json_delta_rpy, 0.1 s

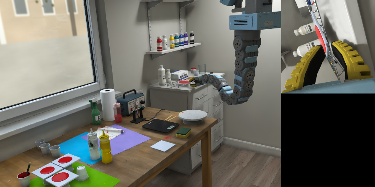R 741 149 148, 87 37 -32, -29 -12 -95, 17. Base. Camera -1481 1005 716, 95 -17 -26, -19 -98 -8

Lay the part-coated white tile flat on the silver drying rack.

{"arm": {"position": {"x": -13.6, "y": -5.7, "z": 12.8}, "grip": 0.30}}
